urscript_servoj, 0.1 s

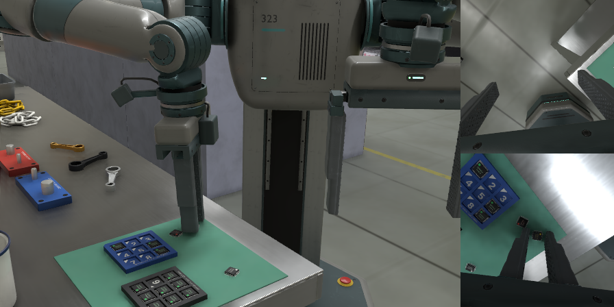R joints 101 38 -102 104 -82 79 -17, 600 -173 15, 0 6 -100, -99 14 0, 25. L joints 95 12 -79 60 -92 103 -133, 744 81 117, 0 0 -100, 0 -100 0, 128. Torso joints 544. Camera 1302 -79 377, -94 -5 -34, -6 100 0
servoj([1.7563, 0.6580, -1.7861, 1.8161, -1.4346, 1.3823, -0.3034]) # right
rq_move(205) # right
servoj([1.6617, 0.2161, -1.3720, 1.0388, -1.6079, 1.8031, -2.3143]) # left
rq_move(0) # left
set_torso([0.544])

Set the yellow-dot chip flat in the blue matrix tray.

servoj([1.7510, 0.6592, -1.7877, 1.8158, -1.4400, 1.3783, -0.3044]) # right
servoj([1.6615, 0.2149, -1.3723, 1.0356, -1.6081, 1.8028, -2.3163]) # left
